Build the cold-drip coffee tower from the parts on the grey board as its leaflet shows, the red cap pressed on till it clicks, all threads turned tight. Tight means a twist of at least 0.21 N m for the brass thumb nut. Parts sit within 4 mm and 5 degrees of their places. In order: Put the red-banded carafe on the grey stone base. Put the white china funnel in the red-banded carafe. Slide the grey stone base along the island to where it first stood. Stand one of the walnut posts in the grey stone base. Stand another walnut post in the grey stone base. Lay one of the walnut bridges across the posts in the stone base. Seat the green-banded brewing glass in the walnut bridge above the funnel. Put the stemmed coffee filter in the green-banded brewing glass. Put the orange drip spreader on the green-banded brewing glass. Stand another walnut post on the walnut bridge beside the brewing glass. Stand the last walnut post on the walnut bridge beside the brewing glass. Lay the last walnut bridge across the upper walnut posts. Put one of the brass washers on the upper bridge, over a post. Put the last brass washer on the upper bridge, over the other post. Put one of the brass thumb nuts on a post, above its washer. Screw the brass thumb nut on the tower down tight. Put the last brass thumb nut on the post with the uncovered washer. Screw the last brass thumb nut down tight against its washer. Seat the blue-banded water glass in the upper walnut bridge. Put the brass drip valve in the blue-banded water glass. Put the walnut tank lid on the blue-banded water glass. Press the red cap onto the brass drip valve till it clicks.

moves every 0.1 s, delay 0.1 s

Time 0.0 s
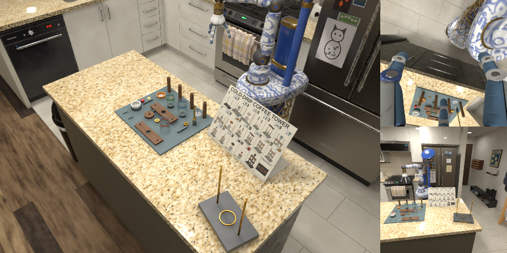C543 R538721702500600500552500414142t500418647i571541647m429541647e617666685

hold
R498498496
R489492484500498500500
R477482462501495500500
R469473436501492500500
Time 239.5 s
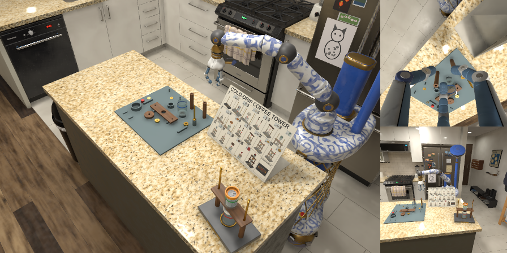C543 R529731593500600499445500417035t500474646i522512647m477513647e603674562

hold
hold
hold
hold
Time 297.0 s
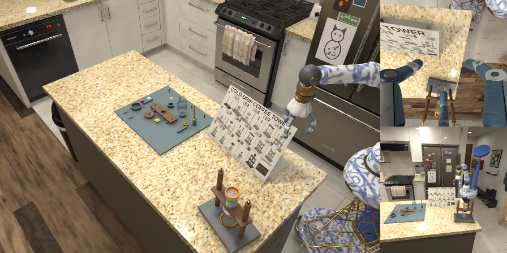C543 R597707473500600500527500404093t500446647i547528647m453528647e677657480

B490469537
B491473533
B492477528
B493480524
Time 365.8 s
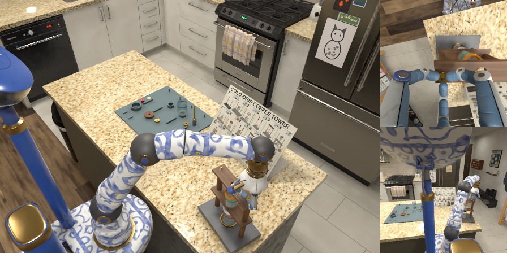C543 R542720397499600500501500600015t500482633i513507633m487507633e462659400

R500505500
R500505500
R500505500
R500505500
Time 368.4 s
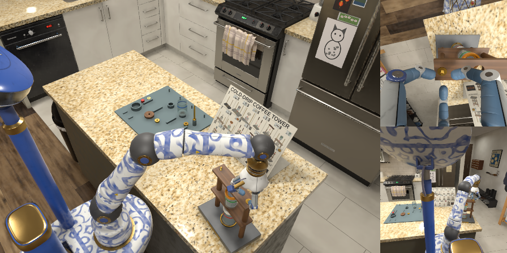C543 R542718398500600501500499600033t500475632i521512632m479512632e461659400

R502477538499488500500t500490506
R502485553499482499500
R502496563499477499500t500497502
R500508567498474499500t500499501
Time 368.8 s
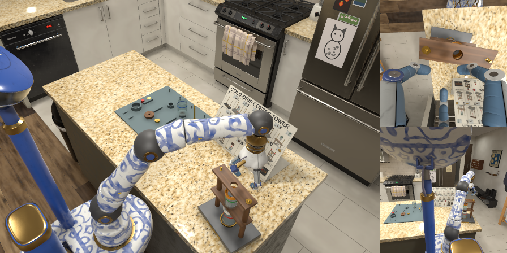C543 R543708416501600498480502598058t500463638i532519639m468519639e463660405

R499520565498472500500t500498501
R497529562498472500500t500501500
R496536558498472499500
R493541555498473499500t500500501
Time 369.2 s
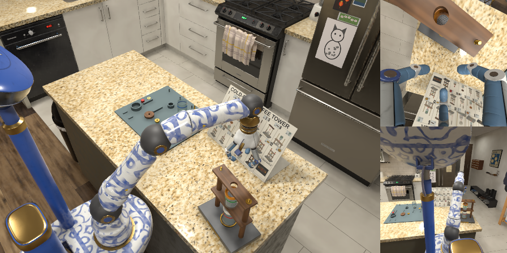C543 R543717442502600495444505582059t500463639i532519639m468519639e467664415

R491546552498473500500t500499500
R490548549498474500500
R488551546499476500500
R486550543499478500500
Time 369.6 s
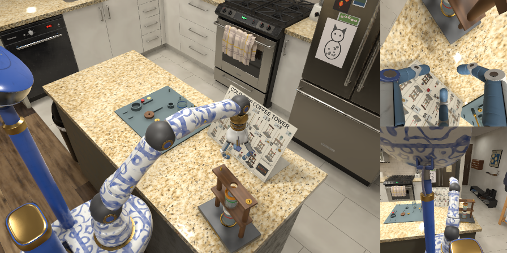C543 R541734461504600492419507558059t500462639i532519639m468519639e469668424

R484546539499482500500
R483539533499486500500
R485527525500492500500
R489515515500496500500
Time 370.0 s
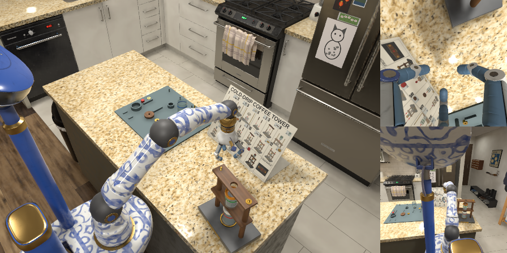C543 R534755480505599491406508533059t500462639i532519639m468519639e471674432

R494506507
hold
hold
hold
hold
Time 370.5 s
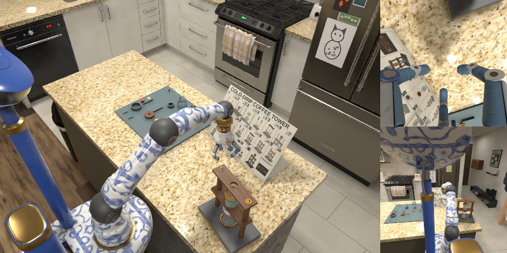C543 R532758482505599491405508531059t500462639i532519639m468519639e471675434

hold
B500502500
B500506500
B500511500
B500516500
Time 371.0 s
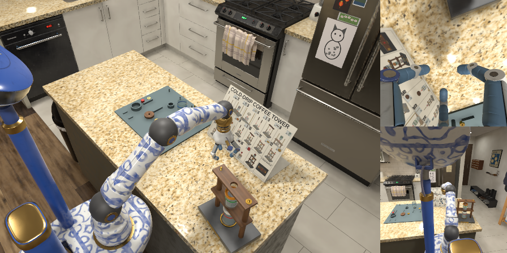C543 R531758483505599491405508531059t500462639i532519639m468519639e470675435

B501522499
B501527499
B500531500
B500535500
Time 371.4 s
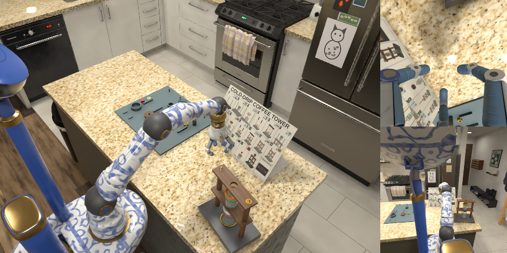C543 R525758491505599491405508531059t500462639i532519639m468519639e465675441

R500499500 B501540499
B501544499
B501548499
B501551500
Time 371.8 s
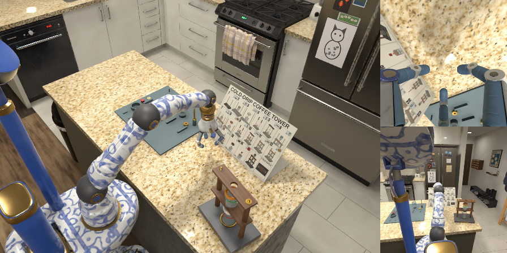C543 R514758504505599491405508531059t500462639i532519639m468519639e454675454

B501553500
B501555499
B501558499
B501560499
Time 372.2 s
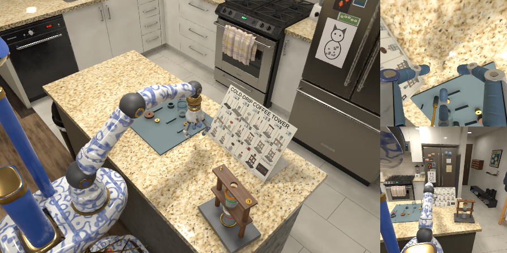C543 R499757520505599491405508531059t500462639i532519639m468519639e440675470

B501561499
B501561499
B501561499
B501561499
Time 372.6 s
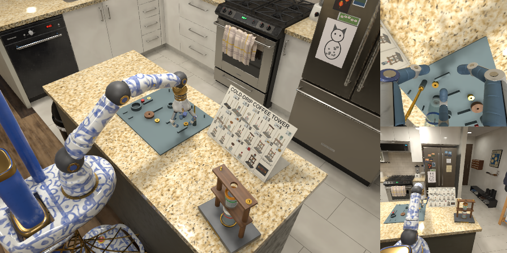C543 R485757537505599491405508532059t500462639i532519639m468519639e424675489

B501560499
B501559499
B501557499
B501555500
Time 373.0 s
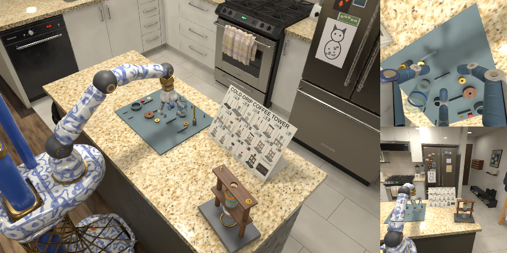C543 R467757558505599491406508532059t500462639i532519639m468519639e407675508

B501552500
B501550499
B501546499
B501543499
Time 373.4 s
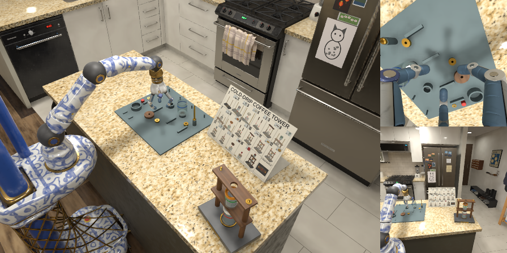C543 R453757575505599491406508532059t500462639i532519639m468519639e393675525

B501538500
B500534500
B500530500
B500525499
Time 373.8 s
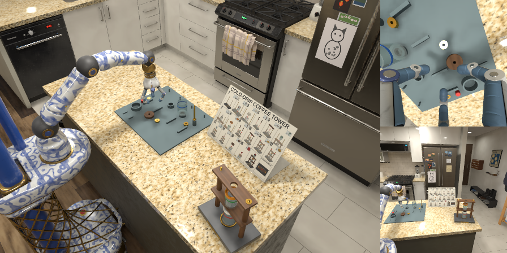C543 R443758587505599491406508532059t500462639i532519639m468519639e383675538

B501520499
B501514500
B500509500
B500504500
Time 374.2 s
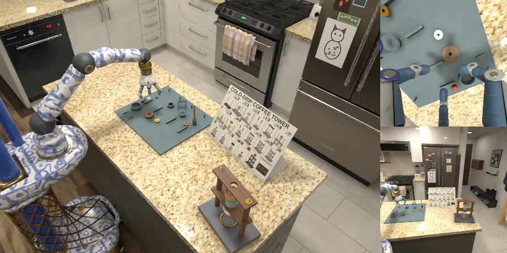C543 R438758592505599491406508532059t500462639i532519639m468519639e377675545

hold
hold
hold
hold
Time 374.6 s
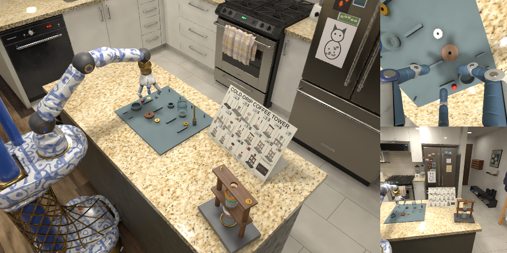C543 R438758593505599491406508532059t500462639i532519639m468519639e376675545

R499504509500498500500
R498510521499494500500
R496516535498488500500
R494519545498483500500
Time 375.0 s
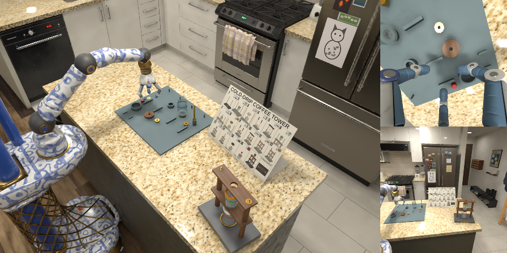C543 R438760598505599490404508527059t500462639i532519639m468519639e377678548

R493521548498481501500
R494520545498482501500
R496517534498487500500
R497513522499492499500
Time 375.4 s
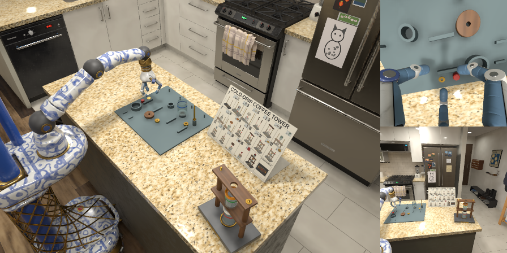C543 R435768617506599488400506501059t500462639i532519639m468519639e380693561

R499508510
R500503503
hold
R500499500
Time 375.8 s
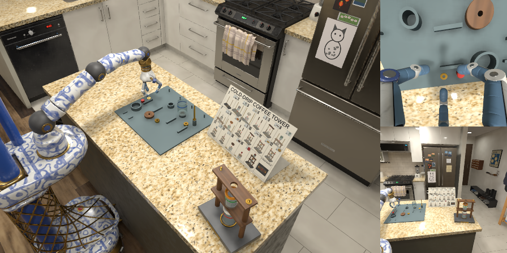C543 R435771621507599488400507497059t500462639i532519639m468519639e380700566

hold
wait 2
R501507498
R502515495
R502519495500500501500
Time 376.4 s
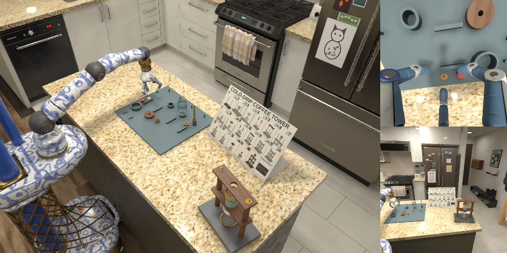C543 R435772621508599488400507497059t500462639i532519639m468519639e380699566

R502518497
R501515499
R500512499
hold
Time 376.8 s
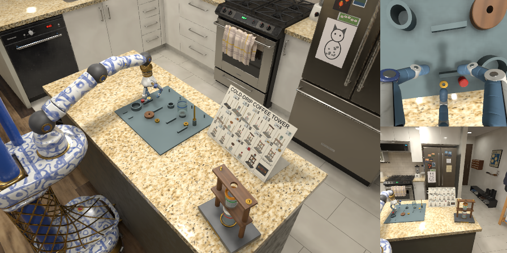C543 R436779620507599488400506497059t500462639i532519639m468519639e381702565

R500502500
hold
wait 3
R500500500
R501501503
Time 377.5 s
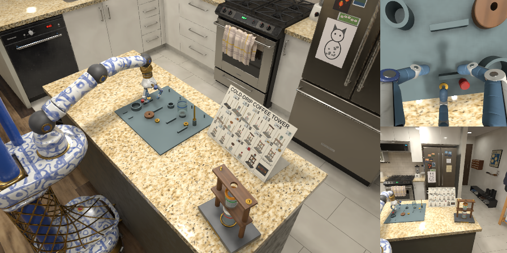C543 R436781620507599488400506497059t500462639i532519639m468519639e381702565

R502501507
R503501509
R503501508
hold
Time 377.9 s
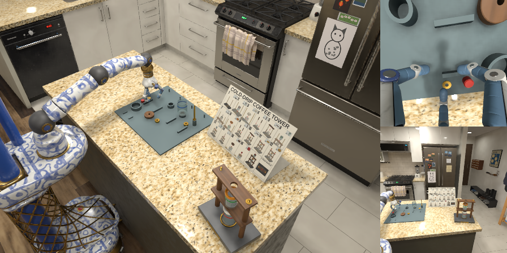C543 R437782622507599488400506497059t500462639i532519639m468519639e382706567

R500500502
hold
hold
R500492500
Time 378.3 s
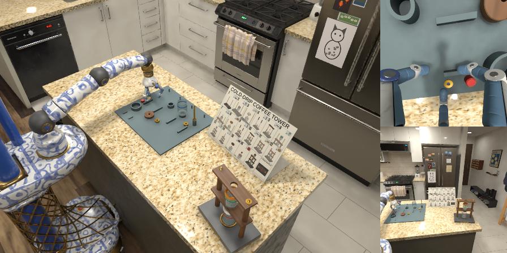C543 R437782623507599488400506497059t500462639i532519639m468519639e381708569

R500484500t500502499i498499497m502499497
R499481500501503500500t500508493i493496493m507496493
R499484502502507500500t500510495i499500500m501500500
R497489506504515500500t500503499i497498500m503498500
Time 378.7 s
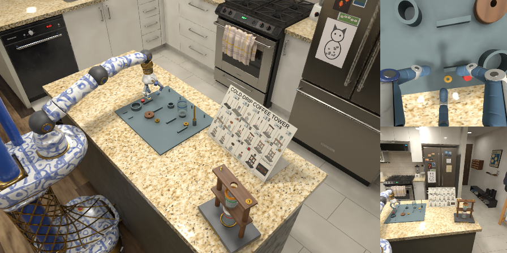C543 R437776623507599489400507500050t500467636i528517635m471516635e381706568

R494495510505524501500t500496503i500500498m501500498
R492500512507532502500t500500498i497498496m503498496
R492503513507536502500t500506496i498499496
R493505510506530502500t500504497i497498499m502498499
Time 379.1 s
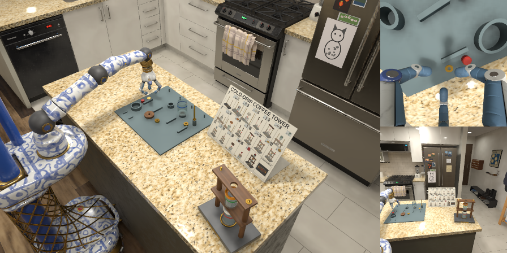C543 R434775628503600496407504537047t500468635i527516634m473516633e380706568

R495507508504519502500i496498499m504498499
R498505504502509501500t500499500i496498500
Rt500501500
Rt500503500
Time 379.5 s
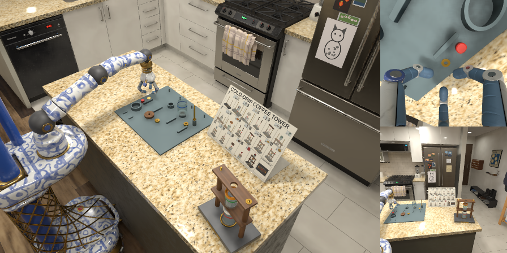C543 R432777631500600500419500558040t500471633i524514633m476514633e380706569

R500499500500500500500t500504499i497498499m503498499
Rt500502500i500499500m500499500
hold
Ri501501500
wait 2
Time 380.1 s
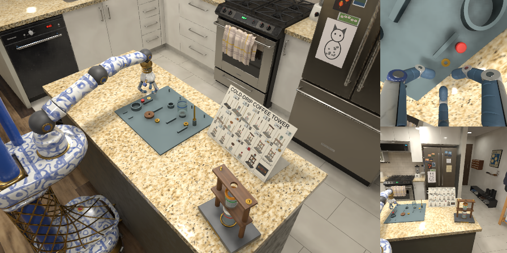C543 R432777631500600500419500558035t500474633i522513633m478512632e380706569

R497501497t500494500i505503500m495503500
R494502495
hold
R498500498
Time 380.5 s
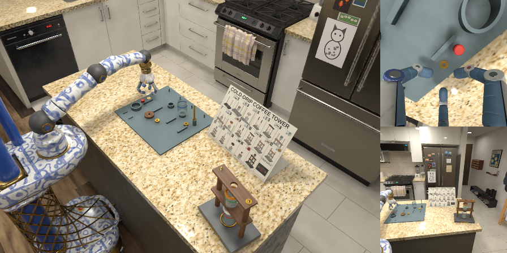C543 R431777630501600500419500558045t500469633i526515633m474515632e380703568

hold
hold
hold
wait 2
R501507500
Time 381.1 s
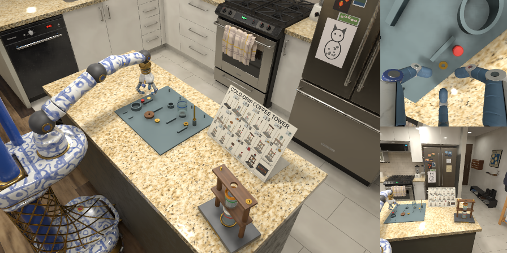C543 R431777630500600500419500558047t500468633i527516633m473515632e380702567

R501514500500500501500
R501518500
R500517500
R500515500
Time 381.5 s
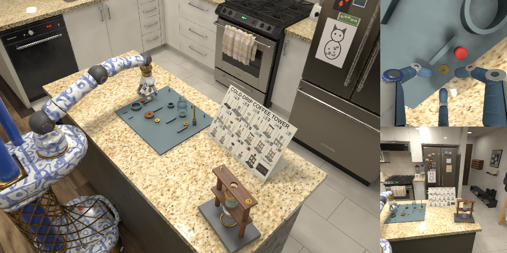C543 R431782630499600500419500558047t500468633i527516633m473515632e381705568

R500513500
R500507500
hold
hold
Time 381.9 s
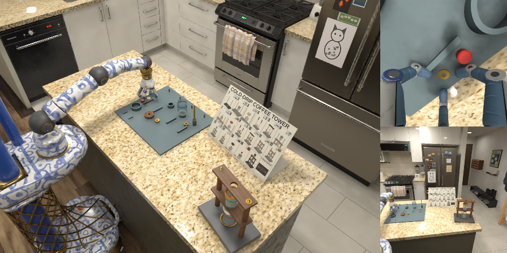C543 R431787630500600500419500558047t500468632i527516632m473515632e381707568

R500501500
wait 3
Rt500504500i496497500m504498500
hold
hold
Rt500505500i496498500m504498500
Rt500505500i496498500m504498500
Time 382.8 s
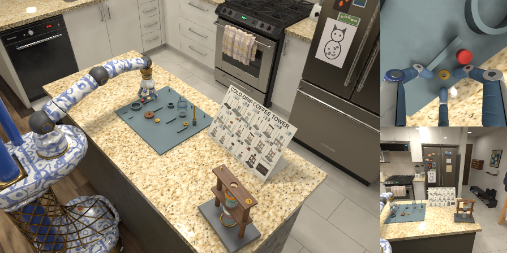C543 R431787630500600500419500558039t500472632i524513632m476514632e381707568

R499501500i496498500
Rt500503501i496498501m504498501
Rt500502501i496498501m504498501
Rt500503501i496498501
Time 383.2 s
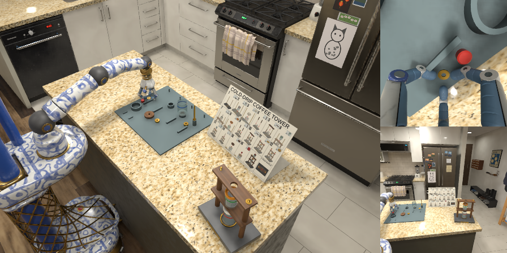C543 R431787630500600500419500558030t500476632i519511632m480511632e381707568

Rt500503500i496498500m504498500
R500501500t500504500i496497500m504498500
Rt500504500i496497500m504498500
Rt500504500i496497500m504498500
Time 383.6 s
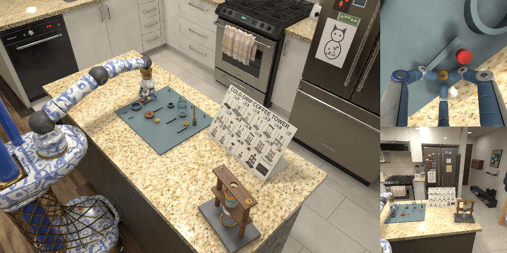C543 R431787630500600500419500558021t500480632i515509633m484509632e381707568

Rt500504500i496498500m504498500
Rt500504500i496498500m504498500
Rt500501499i497499498m503499498
Rt500502498i495497496m505497496
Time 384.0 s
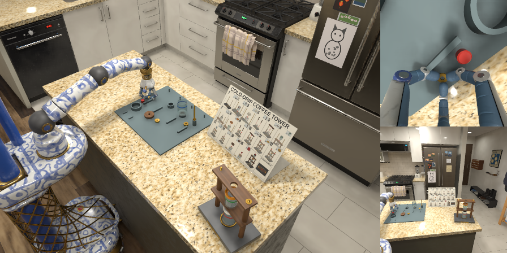C543 R431787630500600500419500558015t500483633i512507633m486508633e381707568

R500501500t500502497
hold
Ri495498497
hold
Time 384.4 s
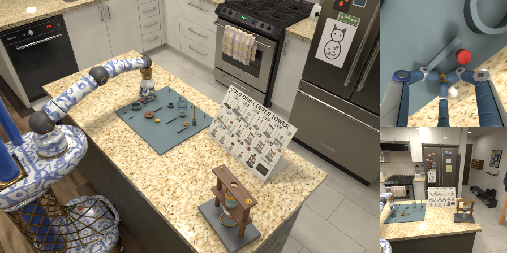C543 R431787630500600500419500558015t500482632i512506633m486507633e381707568

R500501500
hold
hold
R500495500
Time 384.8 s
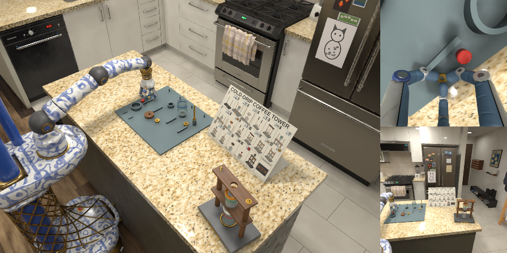C543 R431787630500600500419500558015t500482632i512506633m486507633e381707568

R501489499
R502482494500501500500
R504478487500503500500
R508472474500505500500
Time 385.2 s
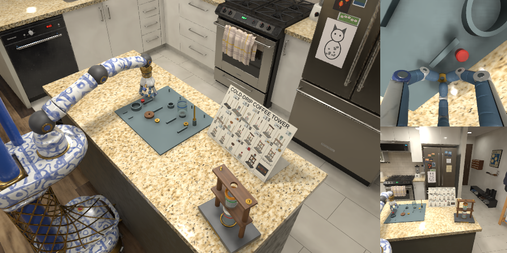C543 R432782628500600500419500559015t500482632i512506633m486507633e381704567

R512466462500508500500
R514461451500510500500
R514461444500512501500
R514463440499514501500
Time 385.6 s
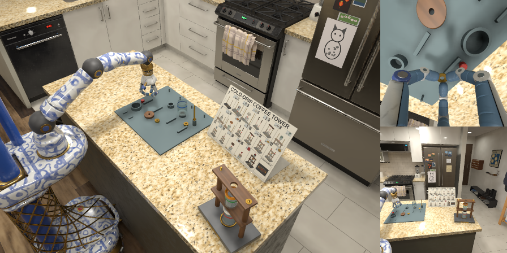C543 R436768611500600501427500569015t500482632i512506633m486507633e381689556

R515465438499515501500
R514467437499515500500
R513469436499515500500
R513469436499516501500
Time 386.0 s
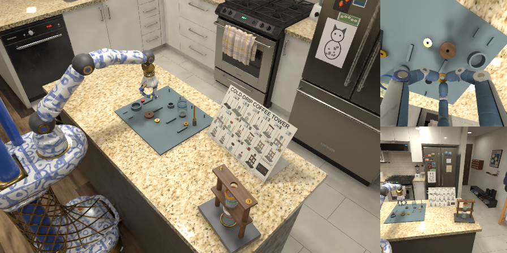C543 R442754585501600501444500583015t500482632i512506633m486507633e378674541

R514469437499516501500
R514468437499515501500
R514467438500513501500
R513469442500511500500
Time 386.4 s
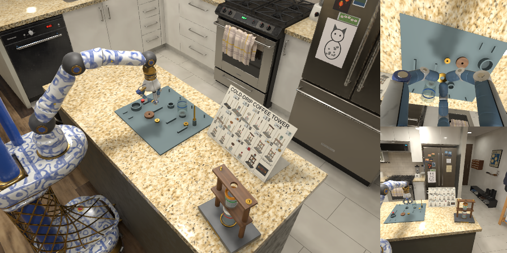C543 R447741559500600501463499593015t500482632i512506633m486507633e373666528

R512473449499509500500
R509480461499506500500
R506488474499503501500
R503494487
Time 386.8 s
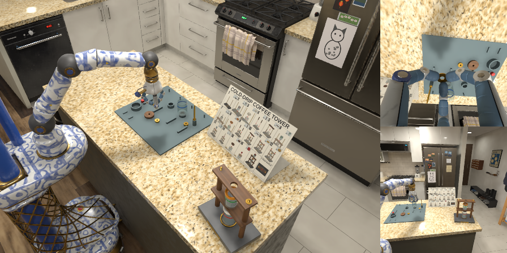C543 R451731540500600501474499597015t500482632i512506633m486507633e372663520

hold
hold
hold
hold
R500500500
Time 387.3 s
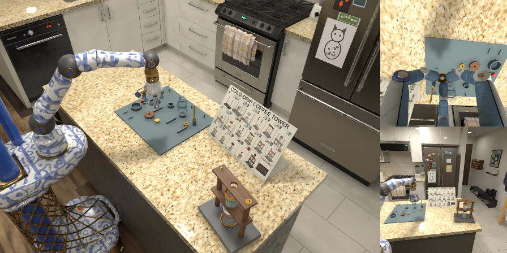C543 R451730537499600500474500597015t500482632i512506633m486507633e372663519

B500497500
B500491500
B500483500
B500476500
B500469500
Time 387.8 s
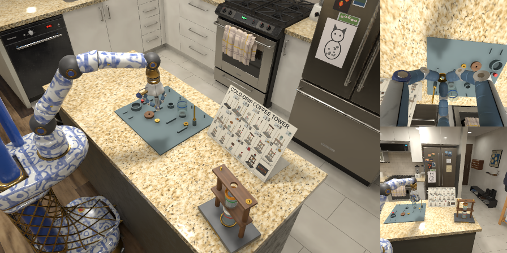C543 R453730535500600500474500597015t500482632i512506633m486507633e375663517

B500464500
B499458500
B499454500
B500449500
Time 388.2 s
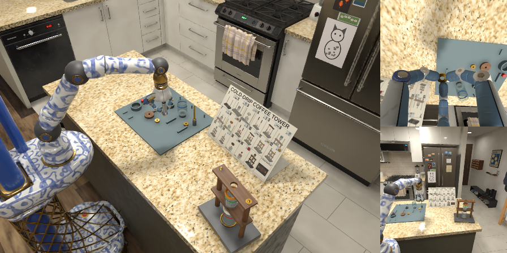C543 R463730524500600500474500597015t500482632i512506633m486507633e384663506

B500446499
B500443499
B499442500
B499442500
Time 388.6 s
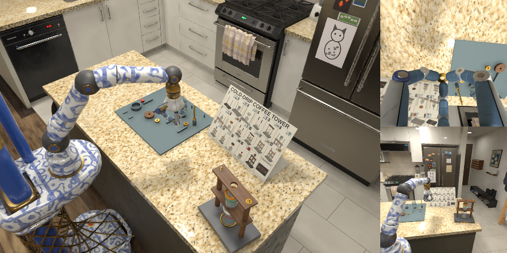C543 R476730509499600500474500597015t500482632i512506633m486507633e399663489

B500442500
Rt500502499i495497496 B500443500
B500446500
B499449500
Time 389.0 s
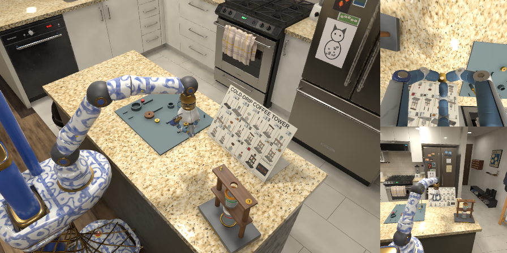C543 R494730488499600500474500597015t500482632i512506633m486507633e415663470

B500453500
B500458500
B500463499
B499469500
